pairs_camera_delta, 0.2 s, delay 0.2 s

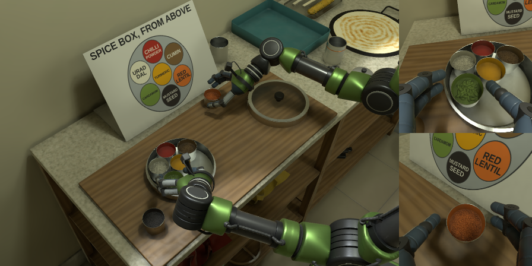R 43 -131 1337, -78 27 56, 11 -83 55, 75, tips 0 -47 146, 12 45 146, -12 45 147. L -67 116 1090, -49 -9 86, 84 -32 44, 61, tips 0 39 145, 12 -37 146, -12 -41 147. Camera 990, -1 -65 -76

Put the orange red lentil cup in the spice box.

R: position x=+1 y=+2 z=+1 grip=+1 thumb thumb_x=+0 thumb_y=+0 thumb_z=+0 index index_x=+0 index_y=+0 index_z=+0 middle middle_x=+0 middle_y=+0 middle_z=+0 | L: position x=-32 y=+44 z=-60 rotation rx=-1.3 ry=-5.4 rz=-8.4 grip=+1 thumb thumb_x=+0 thumb_y=+1 thumb_z=+0 index index_x=+0 index_y=-2 index_z=+1 middle middle_x=+0 middle_y=+2 middle_z=+0
